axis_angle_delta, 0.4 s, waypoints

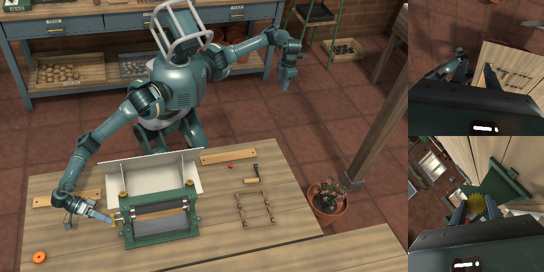R 323 -610 115, 84 46 -28, -43 25 -87, 42. L 377 330 314, 0 0 -100, 87 -49 0, 38. Base. Camera 1053 -898 1372, -47 50 -73, 69 72 5

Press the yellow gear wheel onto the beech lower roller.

right position: 0.5 0.9 0.0; gripper: 3.2
left position: 0.0 0.0 0.0
base: 0.0 0.0 0.0
